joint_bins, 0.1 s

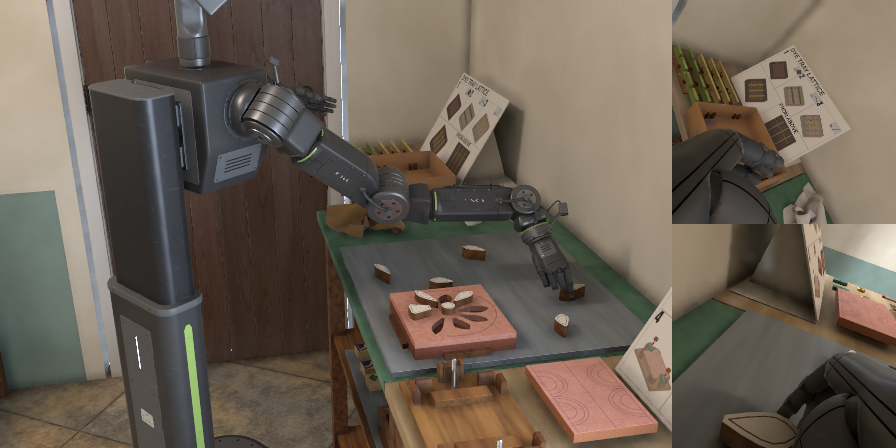R joints 43 16 48 48 -61 -70 103, 488 -638 37, 28 -26 -92, -68 -73 0, 14, tips 12 21 104, 13 58 105, 5 37 62, -8 34 55, -18 33 50. L joints 24 39 -19 126 -137 55 -69, 539 110 323, 34 -93 -15, -87 -37 33, 81, tips 13 10 103, 18 -89 104, 3 -89 105, -11 -90 102, -24 -88 86. Torso joints 788. Base. Camera -930 -1348 811, 66 65 -38, 69 -72 -3

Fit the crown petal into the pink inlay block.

128 127 128 131 128 126 126 0 128 129 128 128 127 128 128 128 128 128 128 128 128 128 128 128 128 128 128 128 128 128 255 128 128 128 128 128 128 128 128 128 128 128 128 128 128 128 128 128 128 128
